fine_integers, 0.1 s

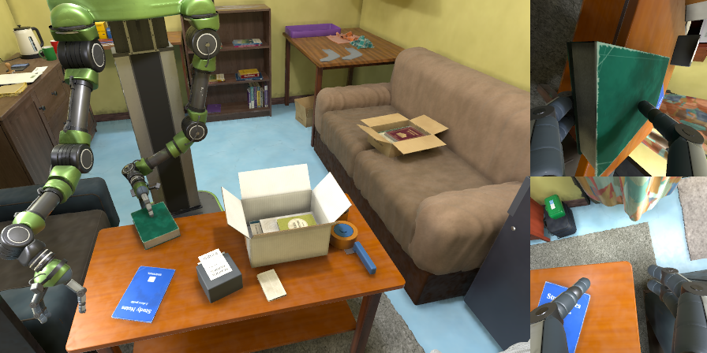R 733 -423 123, 42 -6 -91, -21 -98 -4, 80, tips 0 -49 146, 12 48 147, -12 48 147. L 302 -144 28, 76 11 -64, 63 9 77, 68, tips 0 36 145, 12 -49 147, -12 -48 146. Base. Camera 1460 -109 956, -75 32 -58, 40 92 -2
73339,-42279,12270,30389,-3394,6792,7962,0,-4894,14576,1152,4771,14672,-1151,4784,14668,30220,-14400,2767,15939,18336,8568,6760,0,3592,14548,1152,-4917,14668,-1151,-4839,14640,0,0,0

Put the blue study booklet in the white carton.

73338,-42275,12269,30389,-3393,6792,7969,0,-4922,14575,1151,4767,14668,-1151,4821,14667,30199,-14376,2748,15949,18350,8558,5949,0,2888,14502,1151,-4709,14670,-1152,-4567,14643,-7,12,-2
